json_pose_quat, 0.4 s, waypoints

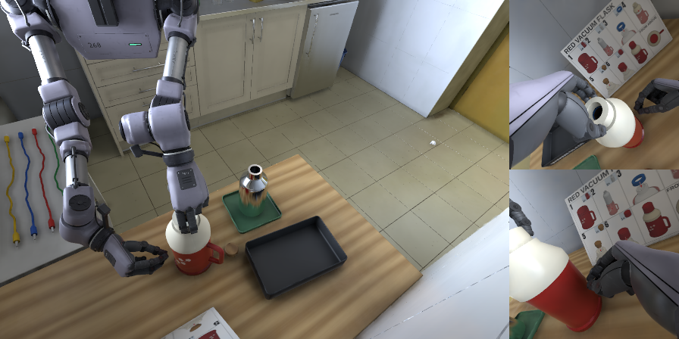R 693 107 87, -10 90 -42, 99 11 0, 0, tips 15 42 124, 21 52 125, 5 49 125, -12 41 60, -27 39 54. L 670 183 222, -1 -1 -100, -98 -18 1, 48, tips 13 -15 124, 23 -79 125, 5 -78 125, -12 -43 55, -28 -40 51. Base. Camera 1031 241 776, -65 18 -74, 19 98 7
{"right": {"position": [0.693, 0.107, 0.087], "rotation": [0.402, -0.563, -0.627, -0.358], "gripper": 0.000, "thumb": [0.015, 0.042, 0.124], "index": [0.021, 0.052, 0.125], "middle": [0.005, 0.049, 0.125], "ring": [-0.012, 0.041, 0.060], "little": [-0.027, 0.039, 0.054]}, "left": {"position": [0.670, 0.183, 0.222], "rotation": [0.006, 0.767, -0.642, 0.000], "gripper": 0.048, "thumb": [0.013, -0.015, 0.124], "index": [0.023, -0.079, 0.125], "middle": [0.005, -0.078, 0.125], "ring": [-0.012, -0.043, 0.055], "little": [-0.028, -0.040, 0.051]}, "base": [0.000, 0.000, 0.000]}

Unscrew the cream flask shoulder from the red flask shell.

{"right": {"position": [0.692, 0.107, 0.087], "thumb": [0.015, 0.046, 0.123], "index": [0.021, 0.050, 0.124], "middle": [0.005, 0.049, 0.124], "ring": [-0.011, 0.041, 0.059]}, "left": {"position": [0.670, 0.182, 0.220], "rotation": [0.003, 0.966, -0.257, -0.003], "gripper": 0.033, "thumb": [0.022, -0.059, 0.109], "index": [0.021, -0.055, 0.120], "middle": [0.005, -0.057, 0.119], "ring": [-0.012, -0.042, 0.056], "little": [-0.028, -0.041, 0.051]}}
